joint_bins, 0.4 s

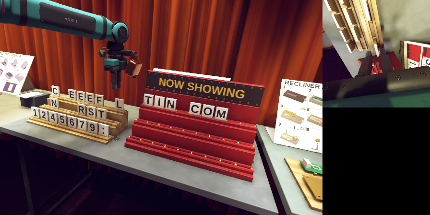R joints 32 -7 101 1 83 69, 516 -286 211, 4 -1 -100, 98 -20 4, 20. Camera -261 -570 400, 94 9 -32, 12 -99 9

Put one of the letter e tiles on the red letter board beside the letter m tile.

93 123 139 126 127 165 46
